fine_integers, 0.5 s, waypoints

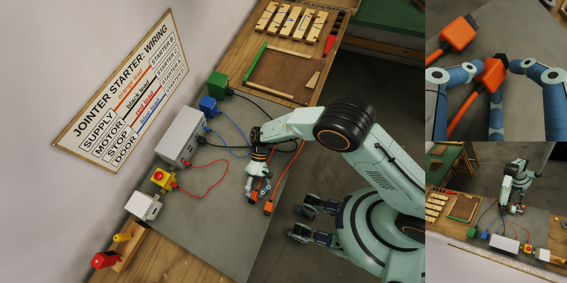R 416 112 35, -26 79 -55, 95 31 0, 38, tips 0 -26 147, 23 14 147, -24 14 147. Base. Camera 415 275 908, 29 -31 -91, -87 -48 -11
41617,11244,3476,-13213,-18173,-7071,3764,0,-2628,14677,2318,1362,14679,-2352,1385,14651,0,0,0

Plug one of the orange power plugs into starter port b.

41619,11245,3276,-13217,-18179,-7097,273,0,-1152,14057,529,277,13839,-678,230,13892,12,-1,1
